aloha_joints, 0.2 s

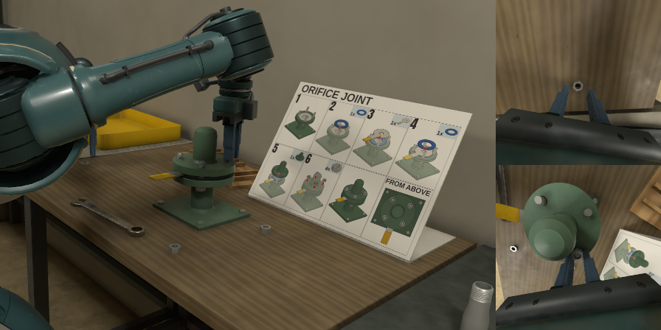R joints 110 0 -103 74 -67 84 -66, 462 65 134, 1 -1 -100, 69 72 0, 18. L joints 107 120 -105 128 -92 94 -76, 218 463 38, 1 -8 -100, -100 -9 0, 34. Torso joints 291. Base. Camera 53 -894 412, 41 87 -28, 91 -40 8
[1.863, 2.099, -1.827, 2.238, -1.605, 1.637, -1.323, 0.31, 1.923, 0.000, -1.806, 1.296, -1.176, 1.458, -1.149, 0.17, 0.291, 0.000, 0.000, 0.000]

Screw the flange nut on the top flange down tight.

[1.862, 2.099, -1.830, 2.237, -1.606, 1.634, -1.323, 0.31, 1.972, -0.004, -1.872, 1.315, -1.117, 1.404, -0.645, 0.14, 0.292, 0.000, 0.000, 0.000]
